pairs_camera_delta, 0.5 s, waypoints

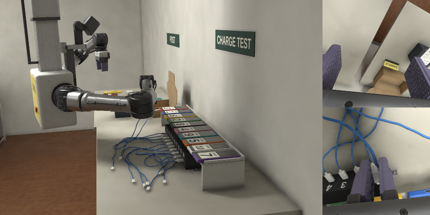R -69 36 1956, 3 97 22, -8 -22 97, 12. L -357 -237 2230, 3 97 23, -41 -20 89, 94. Base. Camera 613, -3 -97 -23

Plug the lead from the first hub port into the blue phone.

R: position x=+21 y=-5 z=+43 rotation rx=-0.2 ry=-5.0 rz=-1.4 grip=-12 | L: position x=+0 y=+0 z=+0 rotation rx=+0.0 ry=+0.0 rz=+0.0 | base forward=+0 left=+0 turn_left=+0.0
